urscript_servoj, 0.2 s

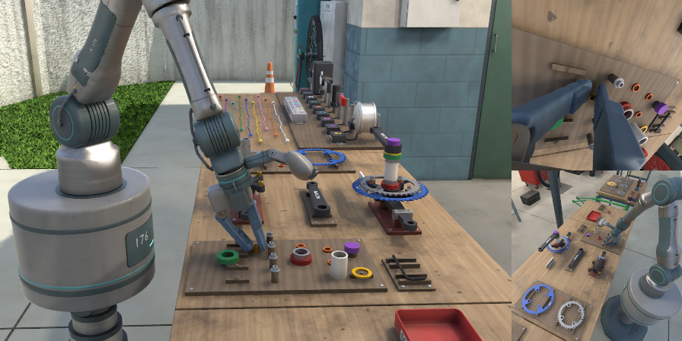R joints 22 27 126 45 17 8, 501 -139 18, 31 10 -95, 90 28 32, 11. Torso joints 159. Base. Camera 756 -1114 513, -25 92 -32, 97 26 0
servoj([0.3922, 0.4666, 2.2030, 0.7897, 0.2980, 0.1345])
rq_move(225)
set_torso([0.159])
set_base([0.000, 0.000, 0.0000])

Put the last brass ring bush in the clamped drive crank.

servoj([0.3943, 0.4201, 2.1987, 0.6858, 0.3364, 0.2411])
rq_move(234)
